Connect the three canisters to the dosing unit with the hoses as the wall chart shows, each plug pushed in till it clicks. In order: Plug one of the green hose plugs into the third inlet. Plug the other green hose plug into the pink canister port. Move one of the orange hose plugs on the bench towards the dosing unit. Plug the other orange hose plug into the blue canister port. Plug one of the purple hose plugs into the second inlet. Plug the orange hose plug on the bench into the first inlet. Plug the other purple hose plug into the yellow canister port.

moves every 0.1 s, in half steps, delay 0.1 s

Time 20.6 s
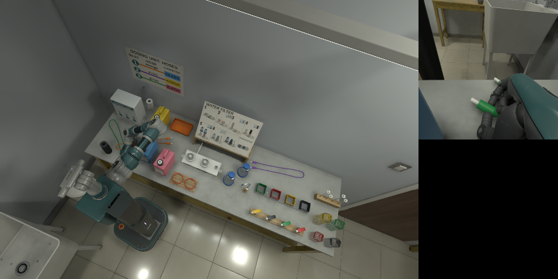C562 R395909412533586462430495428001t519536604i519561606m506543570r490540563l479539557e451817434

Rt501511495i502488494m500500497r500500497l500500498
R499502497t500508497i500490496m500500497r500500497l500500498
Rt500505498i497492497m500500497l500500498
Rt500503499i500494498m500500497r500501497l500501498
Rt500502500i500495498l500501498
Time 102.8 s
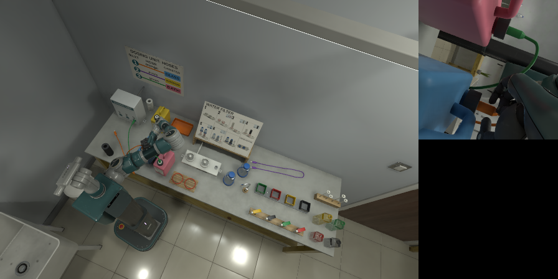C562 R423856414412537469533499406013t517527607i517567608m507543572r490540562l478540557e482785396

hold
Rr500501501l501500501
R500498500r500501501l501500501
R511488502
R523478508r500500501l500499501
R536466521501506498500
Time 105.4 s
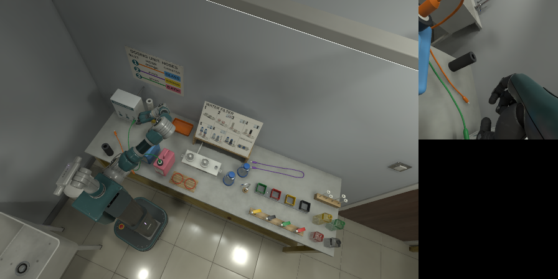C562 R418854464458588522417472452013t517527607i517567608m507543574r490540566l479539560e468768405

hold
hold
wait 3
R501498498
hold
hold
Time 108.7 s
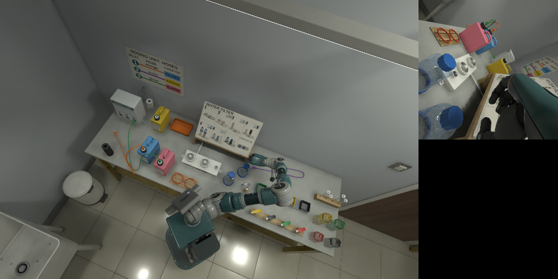C562 R616854394478588541404472508013t517527607i517567608m507543574r490540566l479539560e621768320

B449475462
B454477465
B459480469
B465483473
B470485478
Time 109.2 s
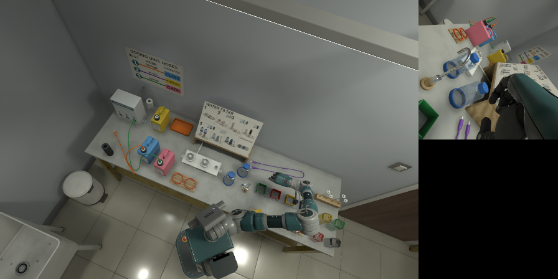C562 R653854361484588544406472521013t517527607i517567608m507543574r490540566l479539560e651768284

B477488482
B483491487
B489494491
hold
hold
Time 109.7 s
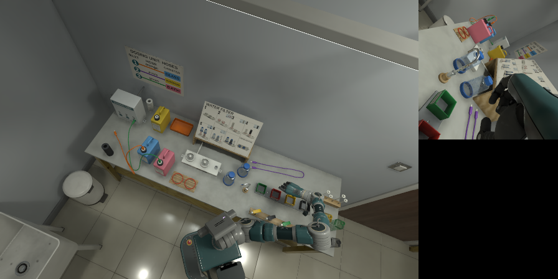C562 R664854350486588545407472525013t517527607i517567608m507543574r490540566l479539560e659768273

hold
hold
hold
hold
hold
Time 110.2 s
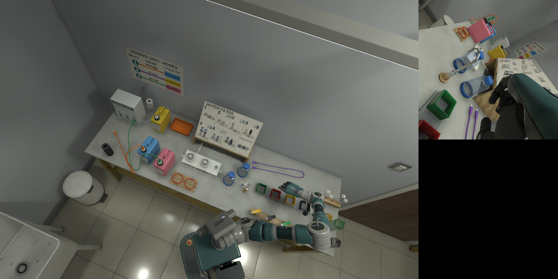C562 R664854351486588544407472525013t517527607i517567608m507543574r490540566l479539560e659768273

hold
hold
R497500508494506501500
R496504517488514507500
R495508530481522511500
R492510541474528514500
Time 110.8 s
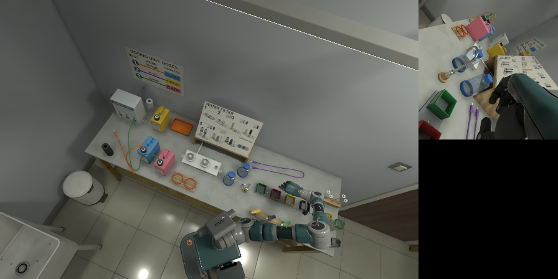C562 R664854352486590542409472530013t517527607i517567608m507543574r490540566l479539560e659768275

R490512548470534516500
R489514550469538518500
R488516552469538518500
R488518552471540519500
R485520552472540520500
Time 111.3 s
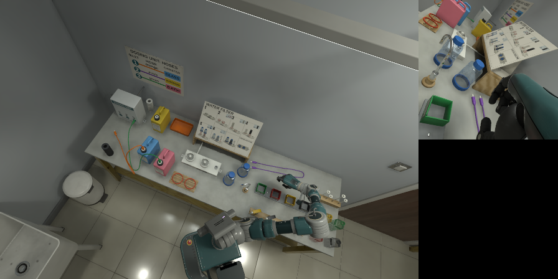C562 R662858365480596520430472565013t517527607i517567608m507543574r490540566l479539560e659768289

R484522554474540521500
R480524556474542521500
R477528557477542521500
R474532557480542520500
R472538558480544520500
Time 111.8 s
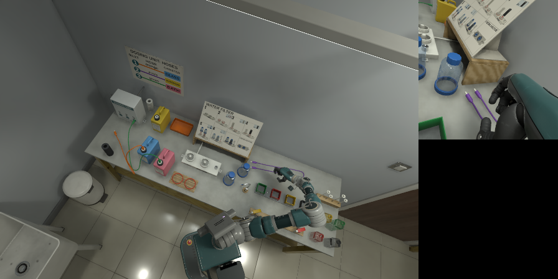C562 R657865379466594508464480591013t517527607i517567608m507543574r490540566l479539560e660773300

R468546560481544518500
R465556561485544516500
R463566557487542516500
R464572551491538513500
R471570536493530510500
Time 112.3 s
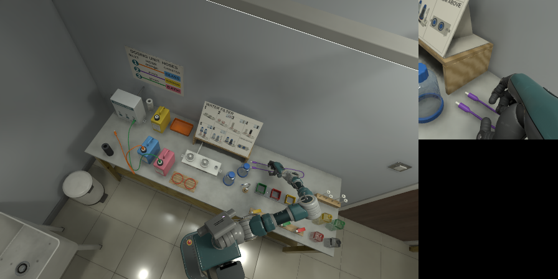C562 R649877394455589508499491600013t517527607i517567608m507543574r490540566l479539560e661781308

R481562521497522505500
R489548509499512502500
R495534504
R497518501
hold
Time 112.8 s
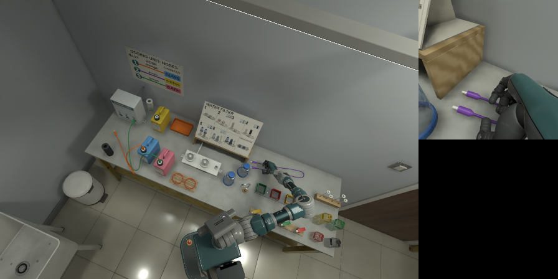C562 R645893400451586513517495598013t517527607i517567608m507543574r490540566l479539560e664797311

hold
hold
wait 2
R499498494
hold
hold
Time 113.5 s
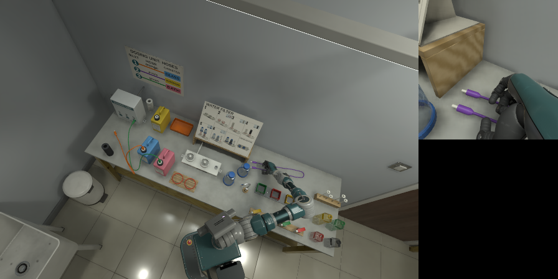C562 R645893400452587513517495598013t517527607i517567608m507543574r490540566l479539560e664797311

hold
R487500501500498500500
R475504505500496500500
R463514512500494500500
R458522516500492500500
R469522511500494500500
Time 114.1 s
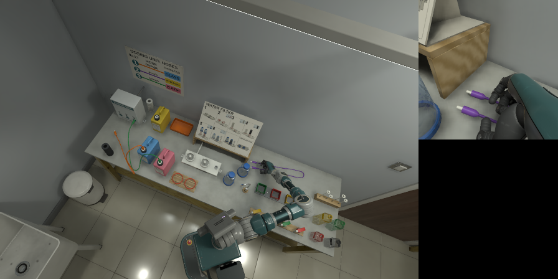C562 R639895403451586511513495599013t517527607i517567608m507543574r490540566l479539560e664801313

R485516505500496500500
R489510502
R490512501500498500500
R491512499500498500500
R493512500500498500500
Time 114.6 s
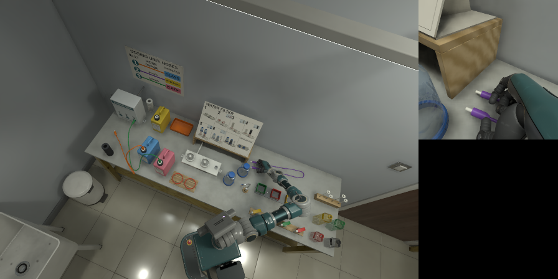C562 R635900405451587509510495599013t517527607i517567608m507543574r490540566l479539560e664807314

R493512500
R495516497501498498500
R495522497
R492524497500498500500
R492522497e474482550
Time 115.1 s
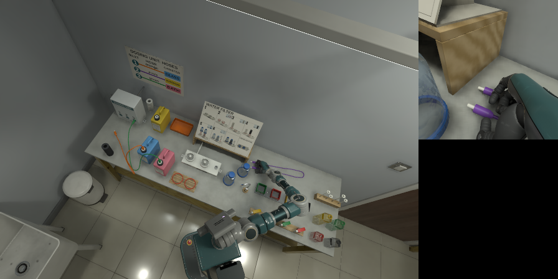C562 R634906405451587508508495600013t517527607i517567608m507543574r490540566l479539560e662810318

R497512501e476478544
R501504498501502498500e485490526
Rt500499500
hold
R501500496
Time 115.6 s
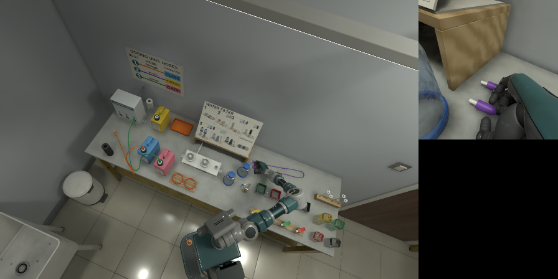C562 R633908406451587508508495600013t517527606i517567608m507543574r490540566l479539560e659807324

hold
R501502496
Rt500504500i501495500
Rt500504499i501495498r500500499l500500499
Rt500513495i502488494m500500497r500500497l501500498
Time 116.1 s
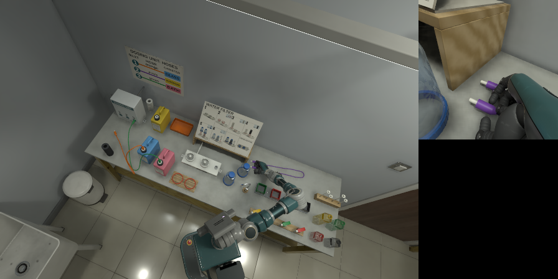C562 R633908405451587508508495600010t518529606i518565608m507543574r490540566l479539560e659807324

Rt501520491i503482490l501500497
Rt502519491i503483491m500500497r500500497
Rt501514494i501487494m500500497r500500497l501500497
R498500496t501511495i500489495m500500497r500500497
R498502496t501508496i502490496m500500497r500500497l500500498
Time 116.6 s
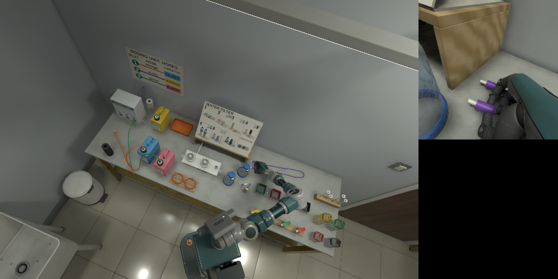C562 R633908406451587508508495600001t518536604i518561606m507543569r491540562l479539556e659807324

Rt500506497i501492497m500500497r500500497l500500498
Rt500504499i501494498m500500497l500500498
R501502496t500502500i501496499m500500497r499501498l500501498
Rt499501501i500497500m500501498
Rt499501501i500498500r500502499l500501499
